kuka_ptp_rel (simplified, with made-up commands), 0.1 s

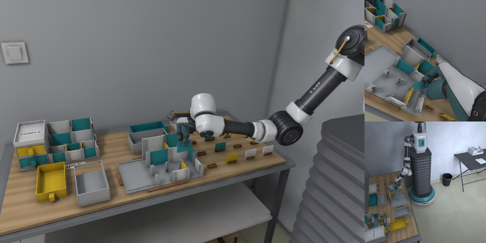R joints 21 13 84 -27 -100 77, 465 -426 157, 0 -2 -100, 5 -100 3, 0, tips 15 39 125, 23 53 126, 7 53 126, -10 42 56, -22 42 51. Torso joints 438. Base. Camera 797 409 692, -32 -84 -44, -94 35 3

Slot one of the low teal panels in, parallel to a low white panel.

PTP_REL {A1 2.92, A2 -1.93, A3 -5.56, A4 -2.04, A5 2.20, A6 1.57}
